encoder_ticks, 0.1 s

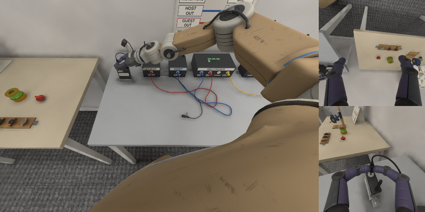R joints 88 27 -119 75 2 -7 -172, 641 -104 117, 69 56 -46, 64 -77 2, 5, tips 0 -11 131, 0 10 131. L joints 96 80 -73 116 -80 2 17, 410 421 199, 47 -17 -87, 35 94 0, 126, tips 0 75 146, 0 -74 147. Torso joints 518. Base. Head -29 57. Camera 81 -33 524, 47 -27 -84, -49 -87 0
3054,2356,692,2900,2070,1970,94,5,0,-11,131,0,10,131,3142,2963,1213,3371,1136,2070,2243,126,0,75,146,0,-74,147,518,0,0,2048,1713,2699

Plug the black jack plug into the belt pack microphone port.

3047,2355,691,2897,2077,1969,91,0,0,-2,125,0,-4,122,3142,2963,1213,3371,1136,2070,2243,126,0,75,146,0,-74,147,518,0,0,2048,1713,2699
